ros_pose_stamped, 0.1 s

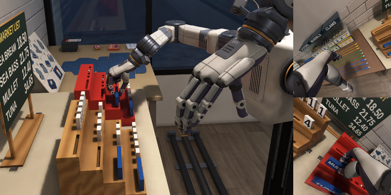R 509 -321 117, 12 -4 -99, 97 -19 13, 7, tips 15 35 125, 24 58 125, 7 57 126, -10 42 56, -22 42 51. L 511 433 365, 0 0 -100, -100 0 0, 96, tips 15 12 123, 21 -106 124, 4 -106 125, -13 -107 122, -28 -104 102. Camera 778 891 620, -28 -88 -39, -95 31 -1
right_pose: {position: {x: 0.5095, y: -0.3212, z: 0.1174}, orientation: {x: 0.769, y: 0.636, z: 0.034, w: 0.054}}
right_gripper: {position: 0.0072}
right_thumb: {thumb_x: 0.0149, thumb_y: 0.0354, thumb_z: 0.1246}
right_index: {index_x: 0.0235, index_y: 0.0579, index_z: 0.1254}
right_middle: {middle_x: 0.0067, middle_y: 0.0573, middle_z: 0.1257}
right_ring: {ring_x: -0.0104, ring_y: 0.0424, ring_z: 0.0559}
right_little: {little_x: -0.0220, little_y: 0.0421, little_z: 0.0507}
left_pose: {position: {x: 0.5110, y: 0.4325, z: 0.3650}, orientation: {x: 0.707, y: -0.707, z: 0.000, w: 0.000}}
left_gripper: {position: 0.0960}
left_thumb: {thumb_x: 0.0151, thumb_y: 0.0120, thumb_z: 0.1231}
left_index: {index_x: 0.0211, index_y: -0.1056, index_z: 0.1242}
left_middle: {middle_x: 0.0040, middle_y: -0.1062, middle_z: 0.1253}
left_ring: {ring_x: -0.0125, ring_y: -0.1069, ring_z: 0.1215}
left_little: {little_x: -0.0281, little_y: -0.1044, little_z: 0.1022}

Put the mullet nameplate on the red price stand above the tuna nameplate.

right_pose: {position: {x: 0.5095, y: -0.3215, z: 0.1116}, orientation: {x: 0.769, y: 0.636, z: 0.035, w: 0.053}}
right_gripper: {position: 0.0000}
right_thumb: {thumb_x: 0.0168, thumb_y: 0.0512, thumb_z: 0.1189}
right_index: {index_x: 0.0220, index_y: 0.0504, index_z: 0.1224}
right_middle: {middle_x: 0.0060, middle_y: 0.0497, middle_z: 0.1225}
right_ring: {ring_x: -0.0106, ring_y: 0.0427, ring_z: 0.0558}
right_little: {little_x: -0.0215, little_y: 0.0417, little_z: 0.0510}
left_pose: {position: {x: 0.5112, y: 0.4325, z: 0.3649}, orientation: {x: 0.708, y: -0.707, z: 0.000, w: 0.001}}
